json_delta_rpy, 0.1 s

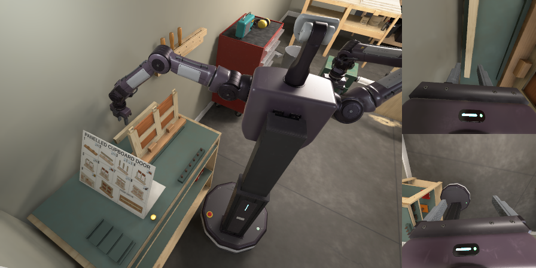R 430 -276 330, 0 0 -100, 0 -100 0, 110. L 55 810 139, 2 12 -99, -23 -96 -12, 39. Base. Camera -654 181 1050, 63 13 -76, 27 -96 5

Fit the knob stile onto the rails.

{"left": {"position": {"x": 9.0, "y": -1.4, "z": -5.0}}}
